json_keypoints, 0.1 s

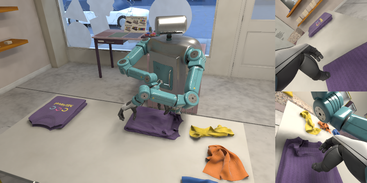R 362 216 890, 0 6 -100, 17 98 6, 51, tips 15 14 124, 21 80 125, 4 80 125. L 571 120 882, 0 0 -100, -67 74 0, 52, tips 15 -13 124, 21 -80 125, 4 -80 125. Base. Camera 1159 939 1618, -56 -68 -48, -76 65 -4
{"right": {"points": [361.7, 208.6, 1009.8, 356.0, 181.3, 887.7, 368.2, 251.4, 892.3], "thumb": [15.4, 13.7, 124.1], "index": [21.2, 79.9, 125.3], "middle": [3.9, 80.0, 125.2]}, "left": {"points": [570.8, 119.9, 1001.8, 546.6, 146.8, 881.8, 594.6, 93.2, 881.7], "thumb": [14.6, -13.2, 124.3], "index": [21.2, -80.2, 125.0], "middle": [3.9, -80.2, 125.4]}, "base": [0.0, 0.0, 0.000]}

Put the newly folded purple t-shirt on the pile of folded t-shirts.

{"right": {"points": [364.8, 192.5, 1010.9, 354.3, 162.6, 889.4, 377.1, 233.2, 892.7], "thumb": [15.6, 13.1, 124.1], "index": [21.2, 81.7, 125.3], "middle": [3.9, 81.8, 125.1]}, "left": {"points": [571.9, 119.4, 1000.5, 546.1, 147.7, 880.9, 595.5, 92.6, 880.1], "thumb": [14.7, -12.6, 124.3], "index": [21.2, -80.7, 125.0], "middle": [3.9, -81.7, 125.4]}}
